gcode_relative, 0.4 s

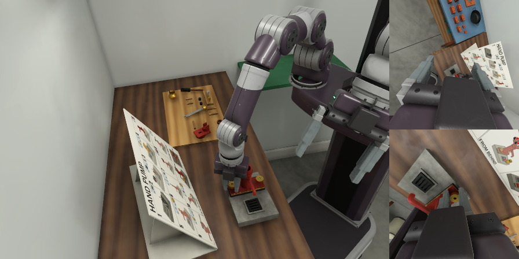R 501 -124 67, 0 1 -100, 55 -83 -1, 23. L 518 142 402, 51 -5 -86, 42 -86 30, 94. Base. Camera 909 292 815, -43 -62 -66, -77 63 -8

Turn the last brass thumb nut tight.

T1 G91 G1 X1.0 Y-4.3 Z-0.1 A0.0 B0.0 C-29.1 S0.0
